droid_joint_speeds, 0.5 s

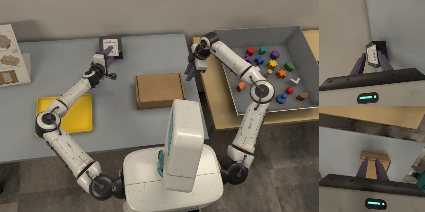R joints 124 29 -123 70 -49 82 122, 552 -186 137, 0 17 -98, -100 1 0, 27. L joints 101 40 -116 80 -141 14 -14, 756 180 93, 84 -36 -39, -42 1 -91, 46. Torso joints 200. Base. Camera -153 149 1250, 44 -14 -89, -15 -99 8

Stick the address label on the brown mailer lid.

[0.00, 0.00, 0.00, 0.00, 0.00, 0.00, 0.00, 0.79, 0.00, 0.00, 0.00, 0.00, 0.00, 0.00, 0.00, 1.00, 0.000, 0.000, 0.000, 0.000]
